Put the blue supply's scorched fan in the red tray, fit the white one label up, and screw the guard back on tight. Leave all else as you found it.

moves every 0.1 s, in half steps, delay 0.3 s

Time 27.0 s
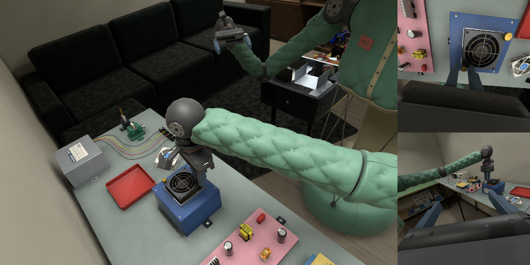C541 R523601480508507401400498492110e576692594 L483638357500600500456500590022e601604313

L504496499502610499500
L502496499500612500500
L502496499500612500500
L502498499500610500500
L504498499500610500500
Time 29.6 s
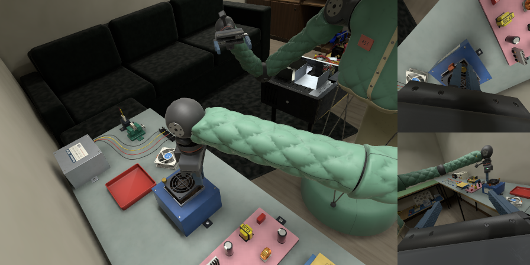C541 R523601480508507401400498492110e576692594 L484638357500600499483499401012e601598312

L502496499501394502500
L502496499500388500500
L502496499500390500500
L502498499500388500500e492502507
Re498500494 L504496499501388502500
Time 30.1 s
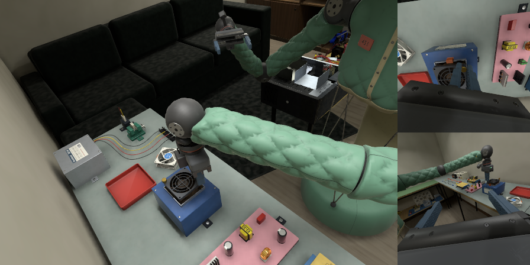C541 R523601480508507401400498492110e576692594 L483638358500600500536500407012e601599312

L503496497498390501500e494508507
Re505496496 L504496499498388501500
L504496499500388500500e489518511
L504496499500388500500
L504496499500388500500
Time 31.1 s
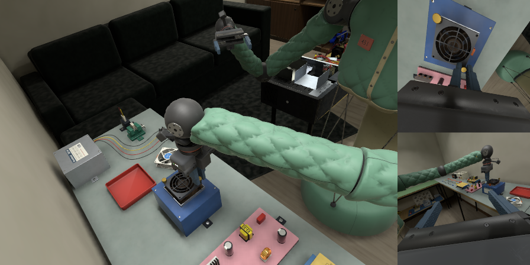C541 R523601480508507401400498492110e576692594 L483638358500600500560500580012e601601313

L506498500500388500500
L506496500500390500500
L506496500499388498500
L506498500499388498500
L504498500500388500500
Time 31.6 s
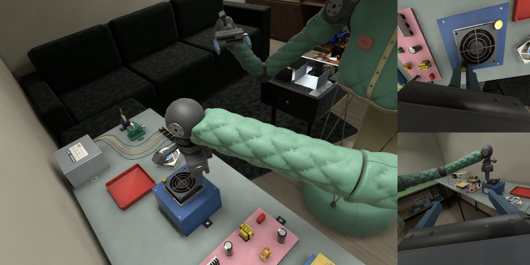C541 R523601480508507401400498492110e576692594 L483638357499600500463500593012e601603313

L504498500500390500500
L504498500500390500500
L504498500502390499500
L504498500502388499500
L504498500500390500500
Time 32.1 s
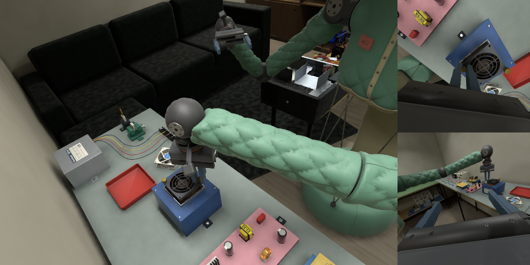C541 R523601480508507401400498492110e576692594 L483638357500600499401500517012e600606313

L504498500500398500510
L503498501500434500500
hold
hold
L504496499
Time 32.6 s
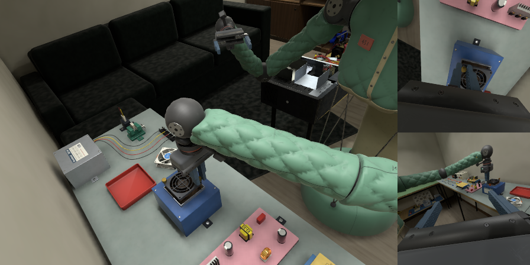C541 R523601480508507401400498492110e576692594 L483638357500600499430500428012e600608314

hold
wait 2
L502498499500544500500
L502498499500590500500
L502496499502610499500
L504496499502610499500
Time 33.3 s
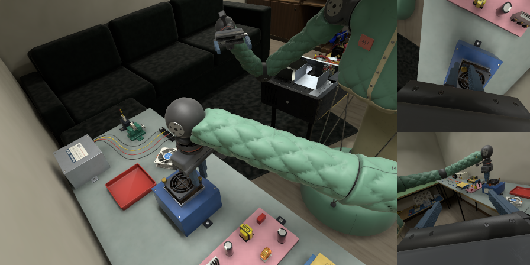C541 R523601480508507401400498492110e576692594 L484638358500600499431500428022e600609314

L504498499500612500500
L504498499501610502500
L502496499500610500500
L501496497500610500500
L502496499500610500500
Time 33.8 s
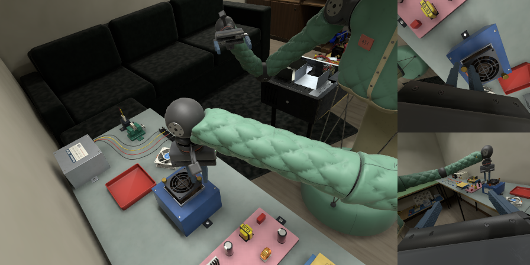C541 R523601480508507401400498492110e576692594 L483638358500600499402500520022e600606314

L504498499500610500500
L504496499500610500500
L504496499502612499500
L502498499502612499500
L502500499500612500500
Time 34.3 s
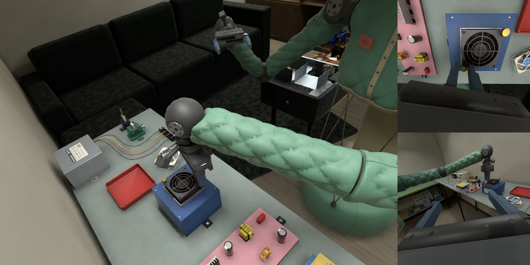C541 R523601480508507401400498492110e576692594 L483638357500600499465501594022e600604313

L504498499500610500500
L504496499500610500500
L502496499500610500500
L502496499500610500500
L502496499502612499500
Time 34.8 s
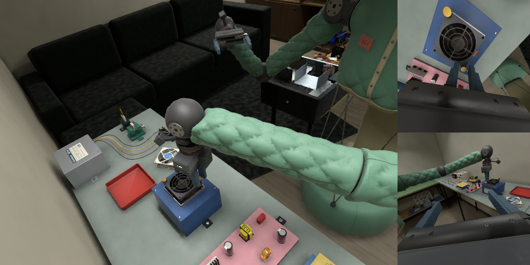C541 R523601480508507401400498492110e576692594 L484638357500600499562500579022e601602313

L502496499502610499500
L503498501500612500500
L504498500500612500500
L504498499500610500500
L504496499502610499500
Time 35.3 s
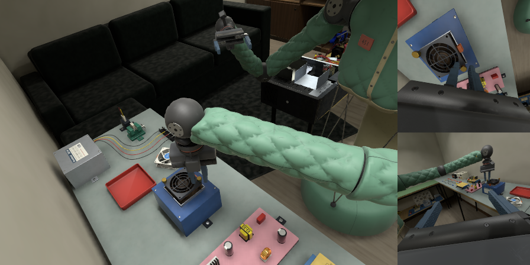C541 R523601480508507401400498492110e576692594 L483638357500600500600500499022e601600313

L502496499500612500500
L502498499500612500500
L502498499500612500500
L502498499500602500500
L504496499500564500500
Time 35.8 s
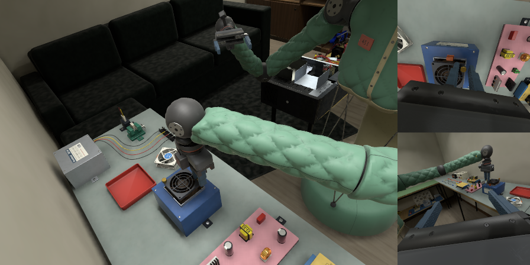C541 R523601480508507401400498492110e576692594 L483638357500600500542500409022e601599312

L504496499500526500500
hold
L502498499500500500478
hold
hold
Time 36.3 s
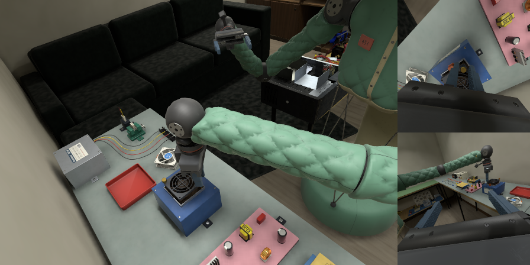C541 R523601480508507401400498492110e576692594 L484638357500600500484500401022e601599312

hold
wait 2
L502496499500492500500
L502496499500454500500
L502496499501414502500
L502496499501394502500
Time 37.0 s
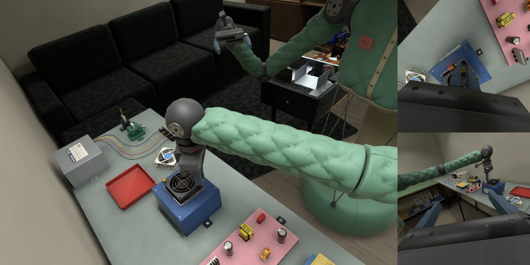C541 R523601480508507401400498492110e576692594 L484638357500600500484500401012e601599312

L504496499500388500500e492500507
L504496499500388500500
L503496497500388500500
L503496497500388500500
L503496497498390501500
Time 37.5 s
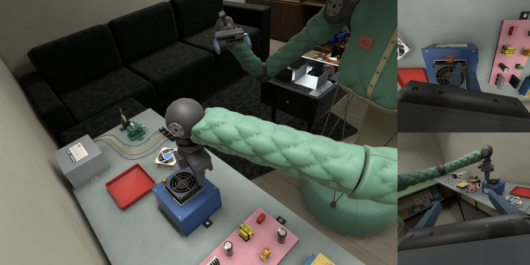C541 R523601480508507401400498492110e576692594 L483638358500600500553500415012e601599312

L503496497498390501500
L503496497500386500500
L503496497500388500500
L505496496498390501500
L506496498498388501500
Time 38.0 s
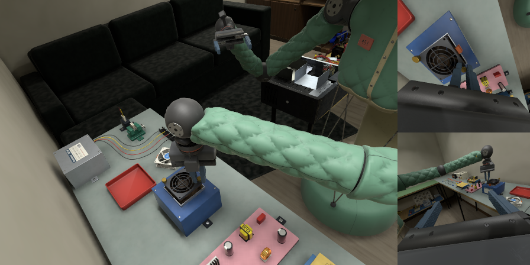C541 R523601480508507401400498492110e576692594 L483638358500600500600500501012e601600312

L506496498500388500500
L506496498500388500500
L506496498500390500500
L506496498500388500500
L506496498500390500500
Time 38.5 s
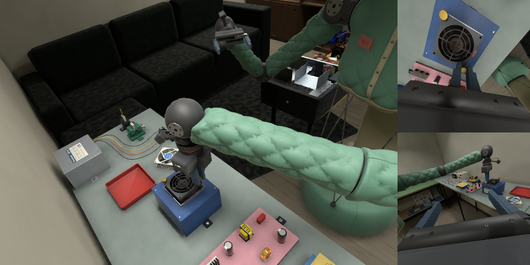C541 R523601480508507401400498492110e576692594 L483638358500600500550500586012e601601313

L506496500500390500500
L506496500500388500500
L506496500500388500500
L506494500500388500500
L506494500500388500500
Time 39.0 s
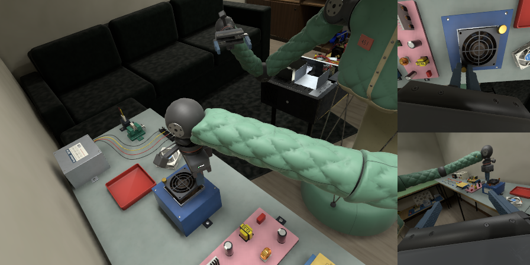C541 R523601480508507401400498492110e576692594 L483638357500600500453500588012e601603313

L504494500500390500500
L504494500502388499500
L504492500500386500500
L504494499500390500500
L502498499500398500500
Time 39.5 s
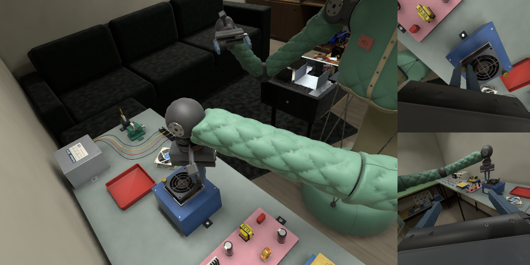C541 R523601480508507401400498492110e576692594 L483638357500600499400500507012e600606313

L502498499502434499500
L502496499500476500500
hold
hold
hold
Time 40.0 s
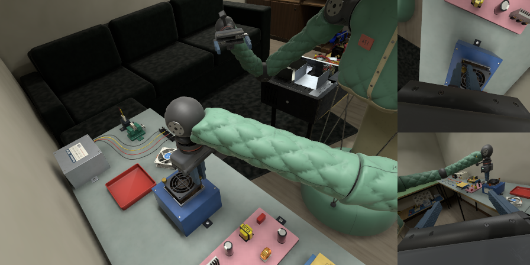C541 R523601480508507401400498492110e576692594 L483637357500600500431500428012e600608314

L504498499
L504502499500500500510
hold
hold
hold
L502494499501504502500
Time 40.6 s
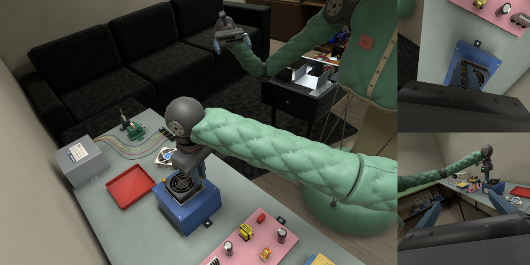C541 R523601480508507401400498492110e576692594 L484637357500600499434500425012e600608314

L502486499501528502500
L502478499500556500500
L502468499500582500500
L500466500500598500500e489466506
Re497502497 L494474500500606500500e489432506
